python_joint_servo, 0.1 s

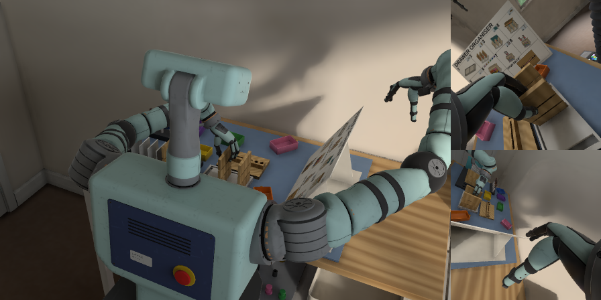R joints 85 61 -30 52 130 -110 -3, 621 -340 1181, 5 7 -100, 64 77 9, 81, tips 13 -10 103, 18 89 104, 3 90 105. L joints 63 41 -43 66 127 -92 -32, 562 145 900, -8 -6 -99, -6 100 -6, 21, tips 13 -23 105, 17 -56 105, 3 -56 105. Torso joints 246. Base. Camera -564 -361 1799, 75 34 -58, 42 -91 2
right.servo_j([1.484, 1.056, -0.519, 0.901, 2.277, -1.923, -0.050])
right.gripper.move(0.081)
right.move_thumb(0.013, -0.010, 0.103)
right.move_index(0.018, 0.089, 0.104)
right.move_middle(0.003, 0.090, 0.105)
left.servo_j([1.096, 0.716, -0.744, 1.160, 2.225, -1.598, -0.562])
left.gripper.move(0.021)
left.move_thumb(0.013, -0.023, 0.105)
left.move_index(0.017, -0.056, 0.105)
left.move_middle(0.003, -0.056, 0.105)
torso.move(0.246)
base.move(0.000, 0.000, 0.000)

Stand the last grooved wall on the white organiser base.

right.move_middle(0.003, 0.089, 0.105)
left.servo_j([1.100, 0.718, -0.744, 1.161, 2.228, -1.601, -0.558])
left.move_thumb(0.013, -0.022, 0.105)
left.move_middle(0.004, -0.057, 0.105)
